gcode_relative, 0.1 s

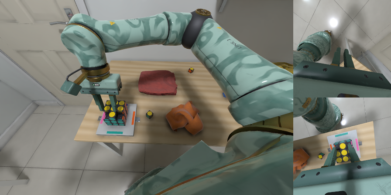R 433 -12 154, -20 13 -97, 53 85 1, 36. L 372 312 183, -1 0 -100, 100 -8 -1, 12. Base. Head -30 52. Camera 202 -37 450, 53 -31 -79, -50 -87 0

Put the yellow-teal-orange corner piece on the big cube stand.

G4 P0
